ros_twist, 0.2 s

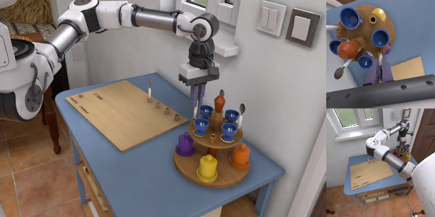R 698 -148 215, 0 -1 -100, -97 24 0, 8. Base. Camera 96 -630 644, 59 62 -51, 73 -68 3

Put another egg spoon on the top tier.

twist: {linear: {x: 0.002, y: 0.001, z: -0.021}, angular: {x: -0.01, y: 0.02, z: 0.06}}
gripper: {position: 0.000}
cmd_vel: {linear: {x: 0.000, y: 0.000}, angular: {z: 0.00}}
